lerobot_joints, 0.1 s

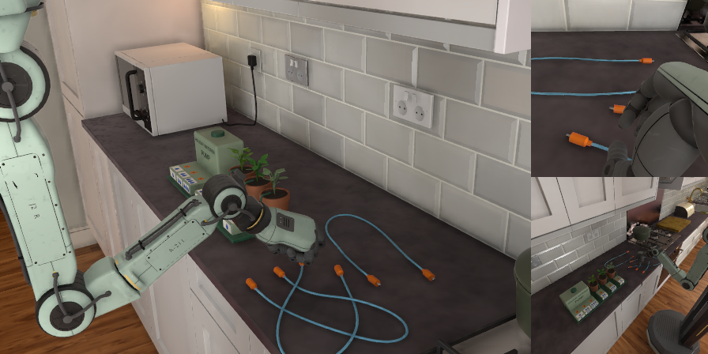R joints 23 -4 124 4 -75 37, 556 -140 62, 36 30 -88, 64 -77 0, 9, tips 22 37 129, 23 76 131, 8 52 89, -13 48 80. Torso joints 721. Base. Camera -265 -924 711, 64 67 -38, 71 -70 -6
{"j1.pos": 22.9, "j2.pos": -3.7, "j3.pos": 124.0, "j4.pos": 3.6, "j5.pos": -75.2, "j6.pos": 37.1, "grip.pos": 7, "thumb_x.pos": 21.9, "thumb_y.pos": 36.7, "thumb_z.pos": 128.9, "index_x.pos": 23.4, "index_y.pos": 76.3, "index_z.pos": 130.6, "middle_x.pos": 7.9, "middle_y.pos": 52.4, "middle_z.pos": 89.4, "ring_x.pos": -13.2, "ring_y.pos": 48.3, "ring_z.pos": 79.6, "t1.pos": 721.2, "forward.pos": 0.0, "left.pos": 0.0, "turn_left.pos": 0.0}

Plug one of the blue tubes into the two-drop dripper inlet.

{"j1.pos": 23.1, "j2.pos": -4.0, "j3.pos": 124.6, "j4.pos": 3.8, "j5.pos": -75.3, "j6.pos": 37.0, "grip.pos": 7, "thumb_x.pos": 21.8, "thumb_y.pos": 36.1, "thumb_z.pos": 128.2, "index_x.pos": 23.8, "index_y.pos": 75.9, "index_z.pos": 130.4, "middle_x.pos": 7.9, "middle_y.pos": 52.5, "middle_z.pos": 89.9, "ring_x.pos": -13.7, "ring_y.pos": 48.3, "ring_z.pos": 79.7, "t1.pos": 721.2, "forward.pos": 25.4, "left.pos": 0.0, "turn_left.pos": 0.0}
